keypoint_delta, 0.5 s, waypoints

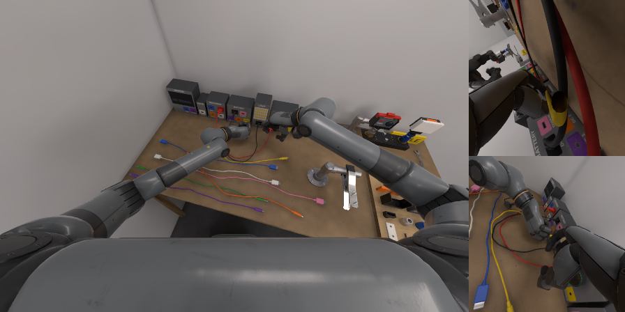R 164 520 431, -6 100 2, -70 -6 71, 19, tips 17 22 108, 26 71 109, 6 44 75, -13 40 67. L 47 578 542, 23 26 94, -96 -12 27, 0, tips 24 -45 121, 25 -62 122, 6 -35 76, -12 -33 68. Base. Head 0 58. Camera 1441, 0 85 53, 100 0 0

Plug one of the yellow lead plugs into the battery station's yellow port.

R500500500503501498497500504t500500500i500501500m500500500r500500500 L498501504501495502510496499t503478489i499518493m500499500r500500499 B500500500
